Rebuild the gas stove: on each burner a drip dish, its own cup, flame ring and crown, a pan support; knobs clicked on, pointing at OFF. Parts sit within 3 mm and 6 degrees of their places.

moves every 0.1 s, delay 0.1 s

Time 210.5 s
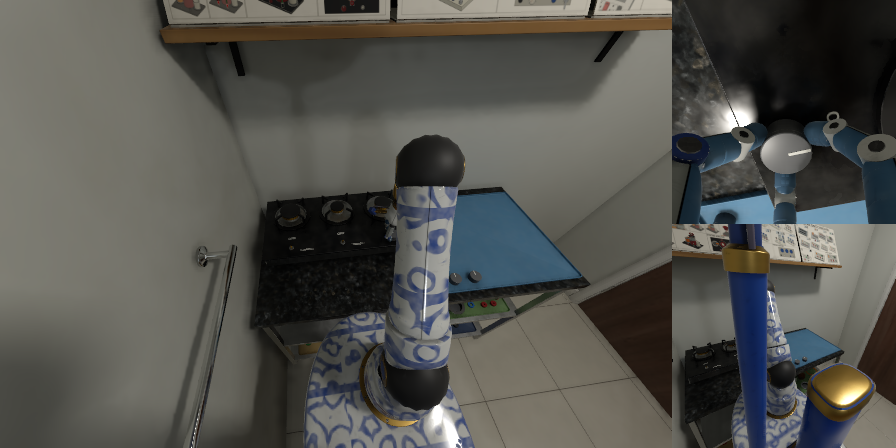C549 R551665381500600500561500580036t500476646i523514646m478514647e532549321

R500499500t500498500i501500500m499500499
R500498500t500494500i504502499m495502499
R500491500t500493501i506503500m494503499
R503484499t500496501i503501500m496501500
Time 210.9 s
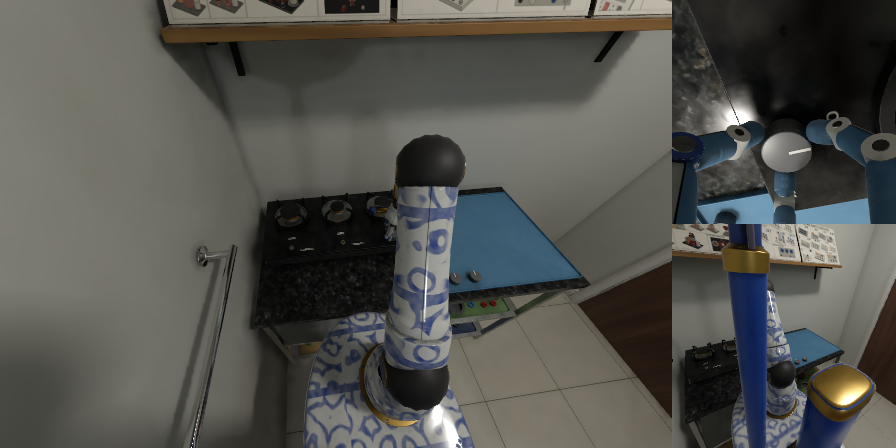C549 R551664381500600500561500580045t500470646i526516646m474516646e532548321

R516482493t500497501i502501501m497501501
R530484486
R543492480500499500500t500498500
R552502476
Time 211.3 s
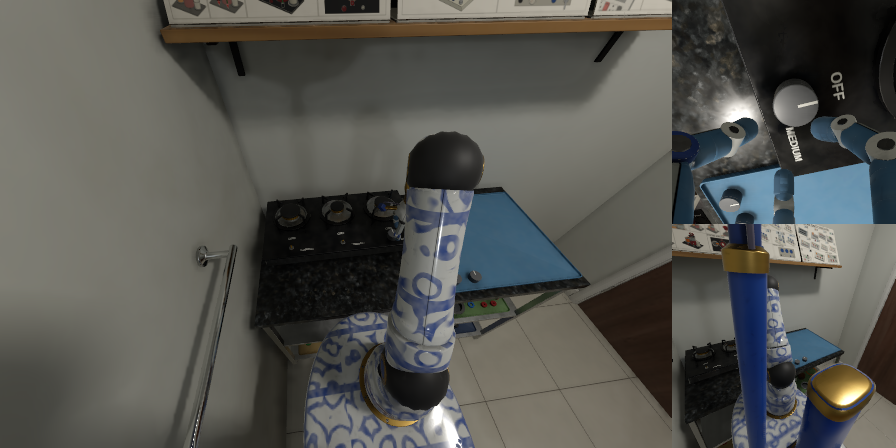C549 R563658376500600500560500580051t500468646i529517647m471517647e537545316

R555507475499499500500t500499500
R555510475499499500500
R555511476500499500500
R555511476500499500500
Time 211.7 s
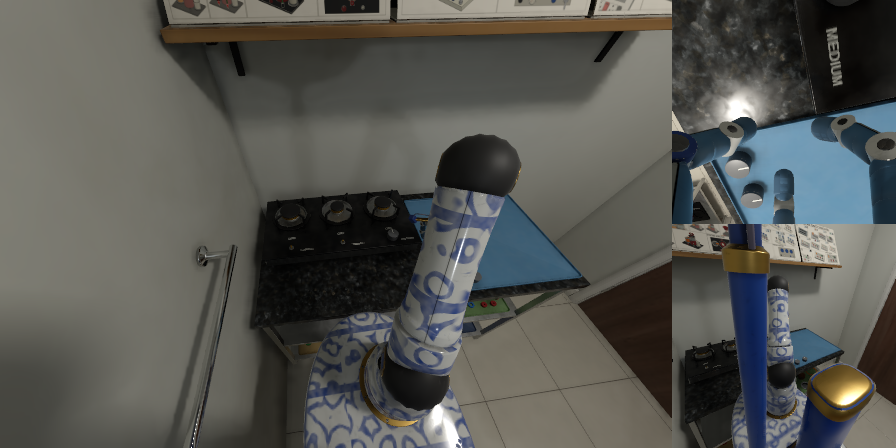C549 R587662366500600500559500581051t500467646i529517647m471517647e549546315

R554511475
R554513475
R553515477500499499500
R550518478
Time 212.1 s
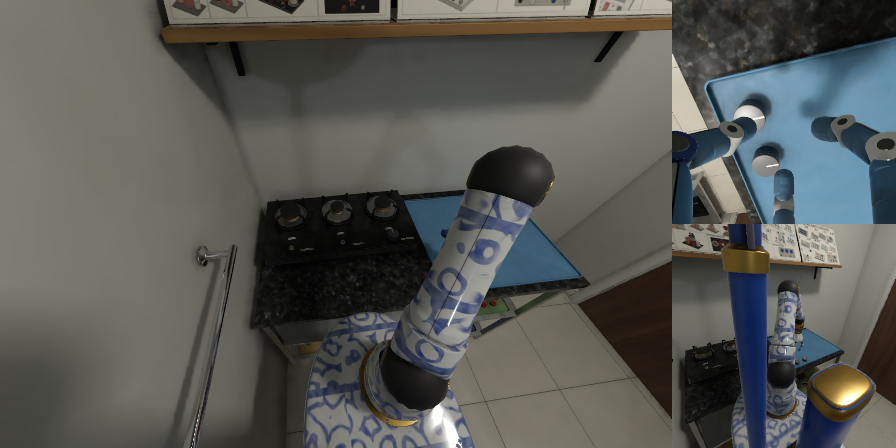C549 R610667355499600500558500582051t500467646i529517647m471517647e562551316

R540521481
R529522486
R516520493
R507515498
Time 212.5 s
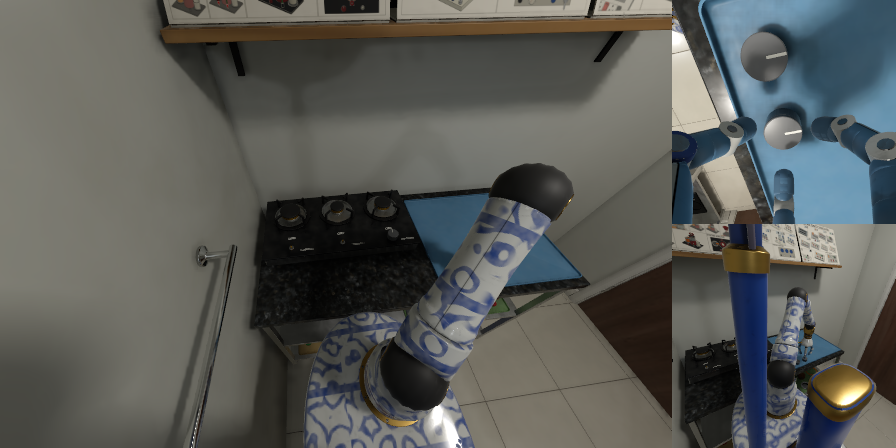C549 R624677349500600500558500582051t500467646i529517647m471517647e573558317

R501508499500499499500
hold
R499500500500500500500
hold
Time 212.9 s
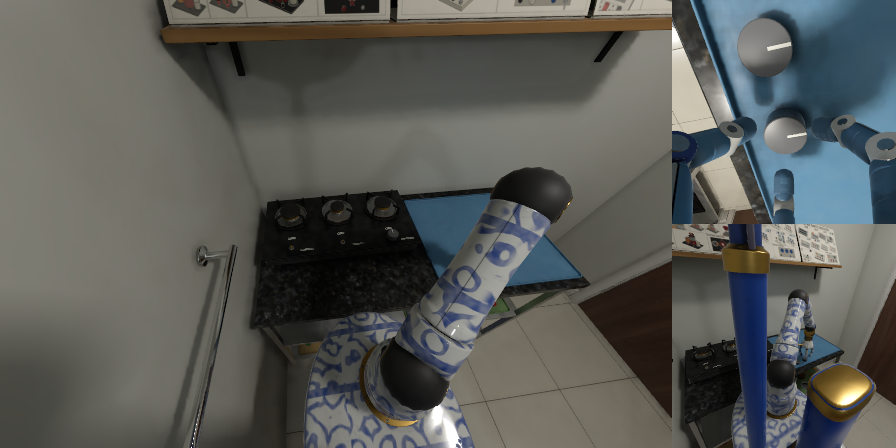C549 R624679349500600500557500582051t500467646i529517647m471517647e574560317

R500501500
R500507500
R500512501
R501513501
